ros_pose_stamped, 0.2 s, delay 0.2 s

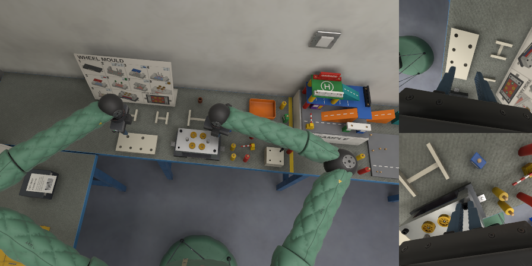R 706 -85 99, 0 0 -100, -32 -95 0, 12. L 710 310 171, 0 -1 -100, 99 -10 0, 42. Base. Camera 280 -7 1248, 35 0 -94, 0 -100 0
right_pose: {position: {x: 0.7063, y: -0.0847, z: 0.0988}, orientation: {x: -0.987, y: 0.163, z: 0.001, w: 0.000}}
right_gripper: {position: 0.0117}
left_pose: {position: {x: 0.7096, y: 0.3096, z: 0.1713}, orientation: {x: 0.743, y: 0.669, z: -0.003, w: 0.001}}
left_gripper: {position: 0.0417}
base: {forward: 0.0000, left: 0.0000, turn_left: 0.000}

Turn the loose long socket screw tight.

right_pose: {position: {x: 0.7077, y: -0.0864, z: 0.1002}, orientation: {x: -0.809, y: 0.587, z: 0.000, w: -0.002}}
right_gripper: {position: 0.0000}
left_pose: {position: {x: 0.7093, y: 0.3094, z: 0.1713}, orientation: {x: 0.743, y: 0.669, z: -0.002, w: 0.001}}
